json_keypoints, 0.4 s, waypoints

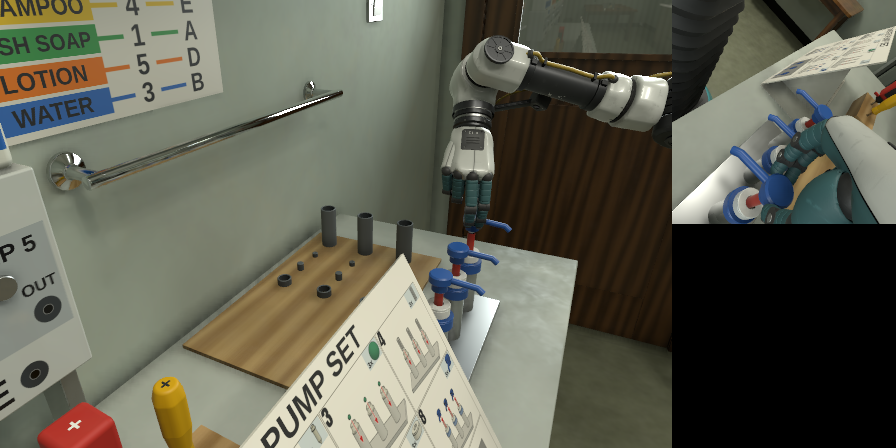R 381 -394 194, 0 0 -100, 0 100 0, 24, tips 16 26 124, 23 65 125, 6 65 125, -10 43 56, -22 42 51. Base. Camera 423 332 515, 23 -87 -43, -97 -24 -3
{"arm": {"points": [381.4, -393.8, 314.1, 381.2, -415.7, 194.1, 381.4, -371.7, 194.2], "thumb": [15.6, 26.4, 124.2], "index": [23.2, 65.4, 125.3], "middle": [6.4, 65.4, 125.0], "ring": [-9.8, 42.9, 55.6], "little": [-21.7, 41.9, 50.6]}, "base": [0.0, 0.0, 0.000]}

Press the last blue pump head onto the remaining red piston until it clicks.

{"arm": {"points": [382.0, -394.4, 304.5, 381.8, -409.0, 184.5, 381.9, -379.6, 184.5], "thumb": [18.1, 48.4, 117.2], "index": [21.5, 53.3, 121.4], "middle": [6.0, 54.7, 121.0], "ring": [-9.9, 43.1, 55.2], "little": [-21.4, 41.9, 50.6]}}
